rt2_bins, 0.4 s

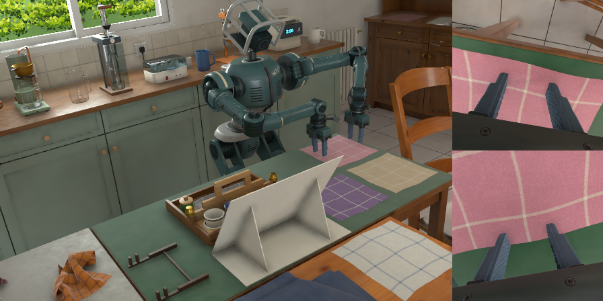R 397 67 32, 0 6 -100, 100 -4 0, 49. L 400 281 30, -1 -6 -100, 100 -3 -1, 50. Base. Camera 1779 -1225 901, -79 47 -41, 54 84 -9

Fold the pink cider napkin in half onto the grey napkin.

0 128 128 117 129 128 127 142 128 128 117 128 128 128 138 128 128 128
